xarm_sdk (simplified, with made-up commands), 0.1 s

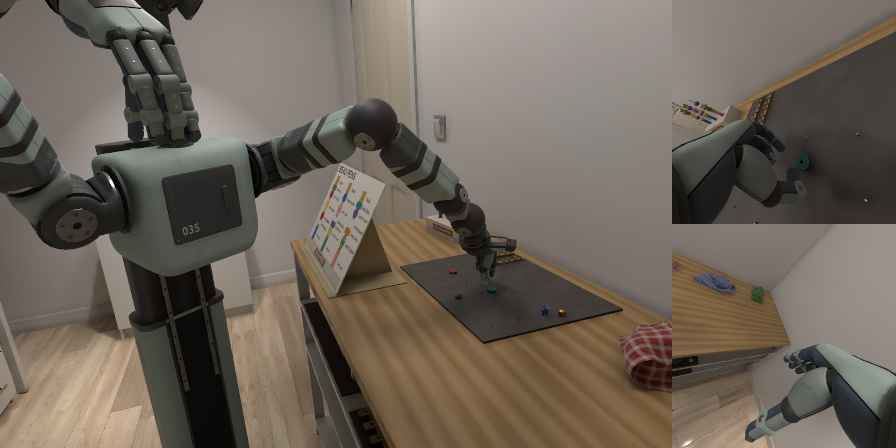R 516 -221 467, 0 0 -100, 100 0 0, 81, tips 13 -10 103, 18 89 104, 3 90 105, -11 90 102. L 434 514 33, 5 0 -100, 25 -97 1, 16, tips 14 -20 90, 14 -59 91, 5 -37 62, -9 -34 55. Base. Camera 886 -377 482, -70 65 -28, 70 71 -9
right.set_servo_cartesian([516.5, -221.4, 467.0, -179.9, 0.0, 90.0])
right.set_gripper_position(850)
right.move_thumb(12.5, -10.3, 103.3)
right.move_index(17.8, 89.0, 104.3)
right.move_middle(3.3, 89.6, 105.3)
right.move_ring(-10.6, 89.9, 102.2)
left.set_servo_cartesian([434.3, 513.6, 33.4, 179.5, -3.1, 14.3])
left.set_gripper_position(165)
left.move_thumb(13.8, -19.6, 90.4)
left.move_index(14.3, -58.9, 91.1)
left.move_middle(5.1, -36.9, 62.1)
left.move_ring(-8.6, -34.1, 55.2)
base.move(0.0, 0.0, 0.0)

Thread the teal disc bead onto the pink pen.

right.set_servo_cartesian([516.5, -221.7, 467.0, -179.9, 0.0, 90.0])
left.set_servo_cartesian([435.3, 513.5, 30.5, 179.5, -3.1, 14.2])
left.set_gripper_position(163)
left.move_thumb(13.8, -19.1, 90.4)
left.move_index(14.3, -58.9, 91.0)
left.move_middle(5.1, -36.9, 61.7)
left.move_ring(-8.6, -34.1, 55.3)
